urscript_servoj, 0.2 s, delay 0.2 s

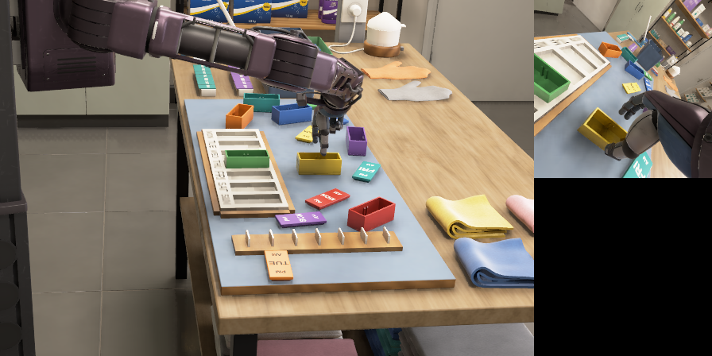R joints 79 24 -103 68 113 -39 -44, 567 -11 83, 0 0 -100, 29 96 0, 50, tips 13 8 105, 20 70 105, 5 71 105, -8 33 55, -18 33 50. Torso joints 745. Base. Camera -247 -1547 773, 38 83 -41, 92 -39 5
servoj([1.3731, 0.4170, -1.7939, 1.1782, 1.9744, -0.6835, -0.7643])
rq_move(96)
set_thumb([0.013, 0.008, 0.105])
set_index([0.020, 0.070, 0.105])
set_middle([0.005, 0.071, 0.105])
set_ring([-0.008, 0.033, 0.055])
set_little([-0.018, 0.033, 0.050])
set_torso([0.745])
set_base([0.000, 0.000, 0.0000])

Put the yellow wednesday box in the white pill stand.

servoj([1.3272, 0.3918, -1.7885, 1.1300, 1.9611, -0.6650, -0.7846])
rq_move(95)
set_index([0.020, 0.071, 0.105])
set_base([0.000, 0.000, 0.0002])
